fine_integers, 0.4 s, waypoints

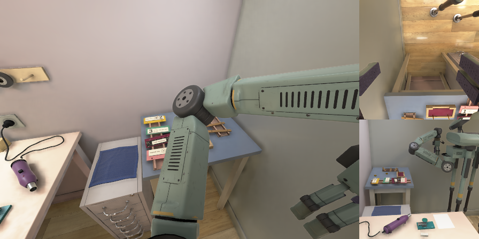R 268 -314 214, 0 0 -100, 0 100 0, 120. Base. Camera 242 -21 498, 78 -18 -60, -23 -97 0
26756,-31411,21353,4,-31397,-16,11992,0,0,0

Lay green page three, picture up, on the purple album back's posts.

26643,-31329,21429,3,-31420,4,11997,7144,-2195,107
